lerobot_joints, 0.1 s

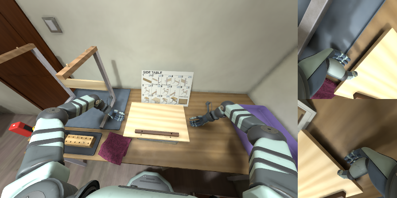R joints 78 42 75 49 58 -41 13, 545 -276 54, 0 95 -32, 1 -32 -95, 35, tips 13 16 104, 18 63 105, 4 63 105, -11 65 102. L joints 82 44 65 61 45 -41 25, 537 240 55, -2 -95 -33, -4 -33 94, 36, tips 12 -15 105, 17 -63 106, 3 -63 105, -11 -64 102. Torso joints 727. Base. Head 6 48. Camera 145 -5 719, 66 7 -75, 10 -100 -1
{"right_j1.pos": 78.3, "right_j2.pos": 42.3, "right_j3.pos": 74.8, "right_j4.pos": 49.3, "right_j5.pos": 58.2, "right_j6.pos": -41.2, "right_j7.pos": 13.2, "right_grip.pos": 43, "right_thumb_x.pos": 12.6, "right_thumb_y.pos": 15.7, "right_thumb_z.pos": 104.3, "right_index_x.pos": 17.6, "right_index_y.pos": 63.2, "right_index_z.pos": 105.5, "right_middle_x.pos": 3.7, "right_middle_y.pos": 63.3, "right_middle_z.pos": 105.3, "right_ring_x.pos": -10.8, "right_ring_y.pos": 64.7, "right_ring_z.pos": 102.5, "left_j1.pos": 82.5, "left_j2.pos": 44.5, "left_j3.pos": 64.7, "left_j4.pos": 60.8, "left_j5.pos": 44.5, "left_j6.pos": -41.0, "left_j7.pos": 24.6, "left_grip.pos": 45, "left_thumb_x.pos": 12.5, "left_thumb_y.pos": -14.9, "left_thumb_z.pos": 104.8, "left_index_x.pos": 17.2, "left_index_y.pos": -63.4, "left_index_z.pos": 105.7, "left_middle_x.pos": 3.1, "left_middle_y.pos": -63.3, "left_middle_z.pos": 105.1, "left_ring_x.pos": -10.6, "left_ring_y.pos": -64.0, "left_ring_z.pos": 102.4, "t1.pos": 727.2, "forward.pos": 0.0, "left.pos": 0.0, "turn_left.pos": 0.0, "pan.pos": 5.5, "tilt.pos": 47.8}

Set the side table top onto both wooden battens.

{"right_j1.pos": 78.3, "right_j2.pos": 42.1, "right_j3.pos": 74.7, "right_j4.pos": 49.1, "right_j5.pos": 58.2, "right_j6.pos": -41.3, "right_j7.pos": 13.2, "right_grip.pos": 43, "right_thumb_x.pos": 12.7, "right_thumb_y.pos": 15.3, "right_thumb_z.pos": 104.3, "right_index_x.pos": 17.6, "right_index_y.pos": 63.3, "right_index_z.pos": 105.5, "right_middle_x.pos": 3.7, "right_middle_y.pos": 63.1, "right_middle_z.pos": 104.8, "right_ring_x.pos": -10.8, "right_ring_y.pos": 64.5, "right_ring_z.pos": 102.4, "left_j1.pos": 81.2, "left_j2.pos": 43.1, "left_j3.pos": 65.4, "left_j4.pos": 58.6, "left_j5.pos": 44.3, "left_j6.pos": -42.1, "left_j7.pos": 26.5, "left_grip.pos": 45, "left_thumb_x.pos": 12.6, "left_thumb_y.pos": -14.7, "left_thumb_z.pos": 104.7, "left_index_x.pos": 17.1, "left_index_y.pos": -63.6, "left_index_z.pos": 105.7, "left_middle_x.pos": 2.9, "left_middle_y.pos": -64.0, "left_middle_z.pos": 105.3, "left_ring_x.pos": -10.6, "left_ring_y.pos": -63.8, "left_ring_z.pos": 102.3, "t1.pos": 727.3, "forward.pos": -0.1, "left.pos": 0.0, "turn_left.pos": 0.0, "pan.pos": 5.5, "tilt.pos": 47.8}
